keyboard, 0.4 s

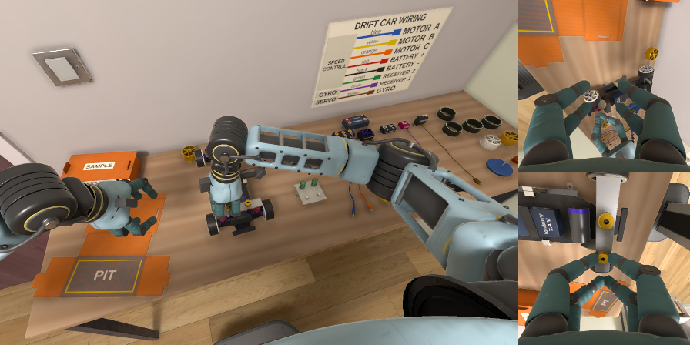R -88 520 285, -16 99 -6, 36 0 -93, 10, tips 18 -14 131, 19 13 131, -19 6 130, -19 -5 130. L -245 453 249, 14 89 43, -5 -43 90, 36, tips 19 26 131, 19 -26 131, -19 -26 132, -19 26 131. Base. Head -17 53. Camera 655, 0 80 60, 100 0 0

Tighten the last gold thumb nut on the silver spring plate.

R> d3 w12 i1 e44 x10
